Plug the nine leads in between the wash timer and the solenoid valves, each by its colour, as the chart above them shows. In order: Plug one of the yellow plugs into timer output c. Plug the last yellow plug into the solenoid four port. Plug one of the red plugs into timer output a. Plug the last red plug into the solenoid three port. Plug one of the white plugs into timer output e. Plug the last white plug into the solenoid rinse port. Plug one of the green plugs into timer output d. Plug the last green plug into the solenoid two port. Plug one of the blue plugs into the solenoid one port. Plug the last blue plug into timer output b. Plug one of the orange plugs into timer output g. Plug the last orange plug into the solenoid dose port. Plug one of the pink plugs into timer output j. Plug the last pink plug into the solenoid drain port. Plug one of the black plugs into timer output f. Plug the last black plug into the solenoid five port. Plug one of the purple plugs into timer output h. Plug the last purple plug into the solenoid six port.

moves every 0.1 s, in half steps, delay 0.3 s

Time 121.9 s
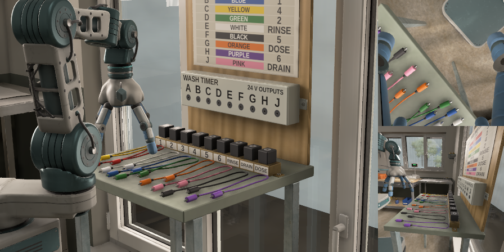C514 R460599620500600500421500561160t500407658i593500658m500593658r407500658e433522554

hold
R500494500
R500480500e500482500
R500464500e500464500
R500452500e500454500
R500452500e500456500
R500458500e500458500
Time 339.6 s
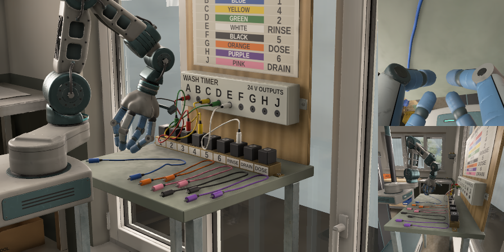C514 R451617683459591492466477409027t500477657i524500657m500523657r477500658e430509666

R450506520492518517500e501516514
R475504510498510509500e492518509
Re490512502
hold
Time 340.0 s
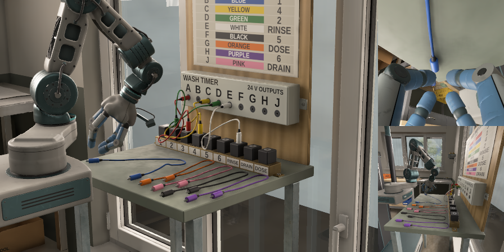C514 R430618692440580495451458423027t500477657i524500657m500523657r477500658e430513672

hold
hold
R500504500499496504500
R501508501498492509500
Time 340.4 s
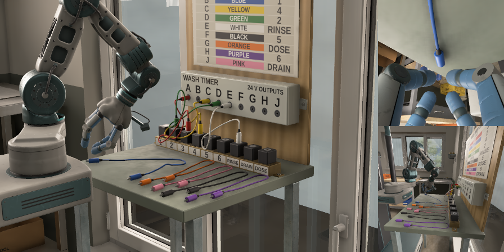C514 R427619693438578496450457425027t500477657i524500657m500523657r477500658e428514672

R504514504498486511500
R506520505498484514500
R509526505497488516500
R512528505497496516500
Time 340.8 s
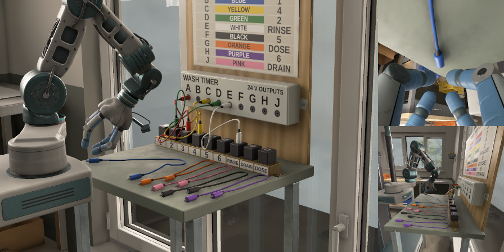C514 R427620693436576494454455424027t500477657i524500657m500523657r477500658e431515673

R509526502498500511500
R504522498
R501516499
R500510500500500500500
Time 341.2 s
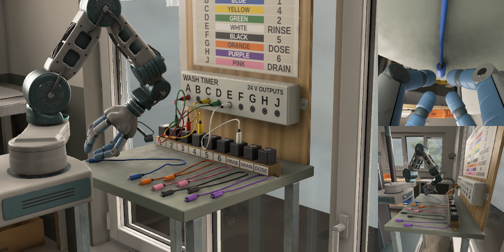C514 R429624694429569486466448422027t500477657i524500657m500523657r477500658e443522679

R500508503i502500502
R500508503t500497502
Rt500496502i504500502
Rt500495502i505500502
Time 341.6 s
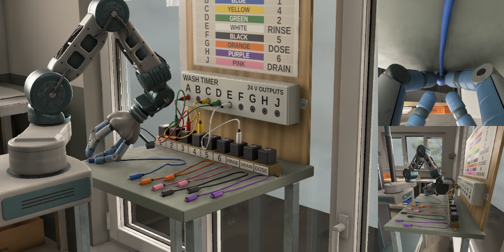C514 R429627694427566486467447422025t500480656i521500656m500523657r477500658e446525680

Ri505500503
Rt500497502i504500502m500495500r506500500
Ri503500502
Rt500497501i503500501m500495500r506500500
Rt500500501i499500500m500497498r504500498
Rt500506497i491500496m500490494r511500494
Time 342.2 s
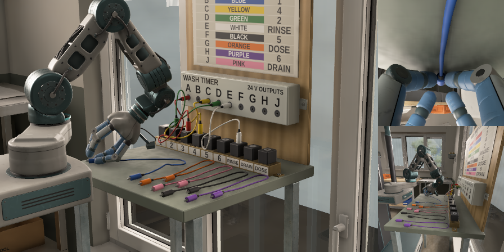C514 R430627694426566486467447422023t500480656i520500656m500522658r478500658e447525680

Rt500511495i483500492m500483490r517500490
Rt500512494i481500490m500482490r517500489
Rm500487492r512500492
Rm500488493
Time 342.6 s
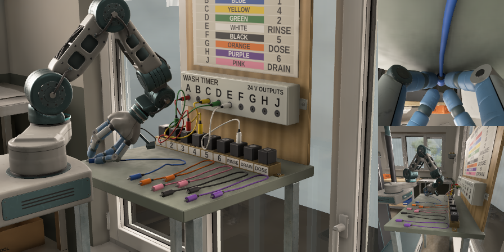C514 R430627694426566486467447422015t500481656i519500656m500515655r486500656e447525680

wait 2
R500500500
R500496500
R499486501503500497500
R499474501504498493500t500506497i489500494m500495497r505500497
R504462504511498485500t500503499i494500498m500500501r499500500
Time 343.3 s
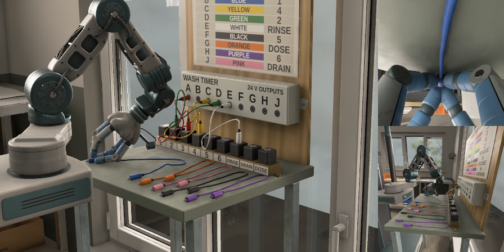C514 R430627694427567486467447422009t500482656i518500655m500510653r491500653e447525680

R510454509514496478500t500503499
R517448518521494468500m500499500r501500500
R523448526526492456500i493500497
R533450532528490450500
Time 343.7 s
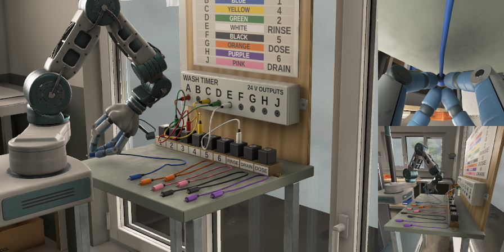C514 R430621695432573489464454419012t500481656i519500656m500512654r490500653e440520678

R540454539528490450500
R549458547527490449500
R552462552526488448500
R557466556524488449500t500505498i492500496m500497498r503500498
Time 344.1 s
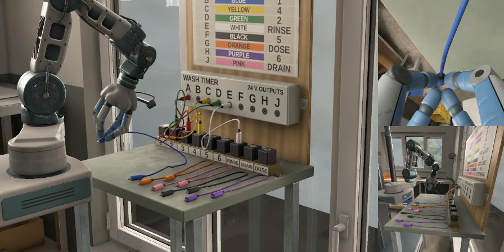C514 R437611701459591501459483410012t500481656i519500656m500512654r489500654e418510670

R561470558523488448500t500506497i489500495m500495497r505500497
R566478562521488446500t500508496i487500494m500493496r507500496
R566484562521488444500t500509496i485500493m500491495r509500495
R569494564518488444500t500510495i484500491m500489494r510500494
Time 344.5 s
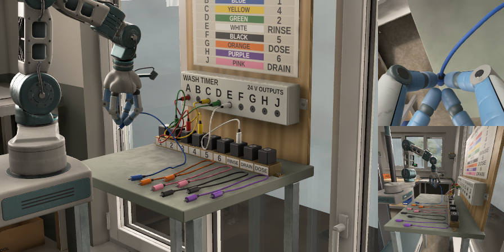C514 R449604712494598517466514407012t500481656i519500656m500512654r490500654e402508664

R570504563518490444500t500512494i482500490m500487492r512500493
R563514559516492450500
R554520551512494457500
R542526537508496467500m500488493
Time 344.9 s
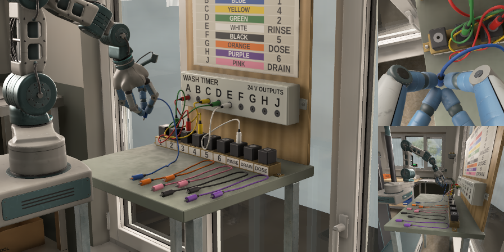C514 R466601728533588533487539409009t500482656i518500656m500510653r491500653e398508664

R528528525506496478500e519514536
R513522512
R503516503
Rt500509496i485500492m500491495r508500495
